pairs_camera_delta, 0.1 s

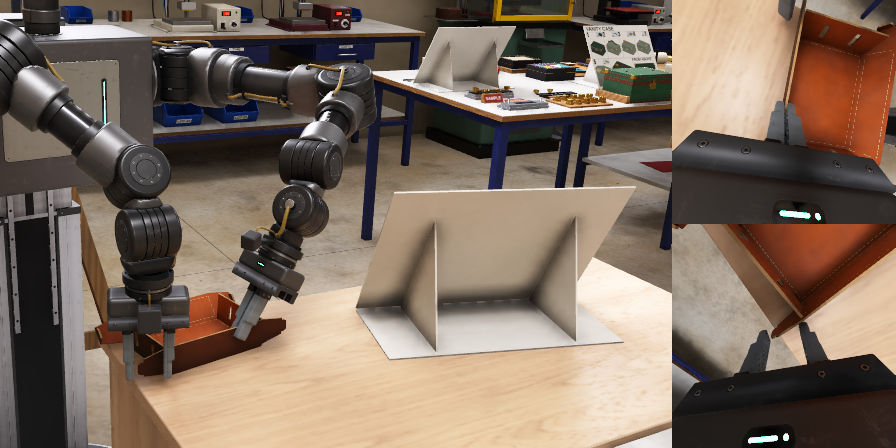R -268 208 1302, -6 94 33, 97 -2 23, 42. L -149 165 1413, -45 89 -6, -65 -29 70, 2. Base. Camera 1514, 6 -94 -32

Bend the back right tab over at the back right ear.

R: position x=+6 y=+2 z=+7 rotation rx=-0.1 ry=+0.0 rz=-0.1 | L: position x=+0 y=+2 z=+1 rotation rx=-0.3 ry=-0.1 rz=+0.0 grip=-2 | base forward=+0 left=+0 turn_left=+0.0
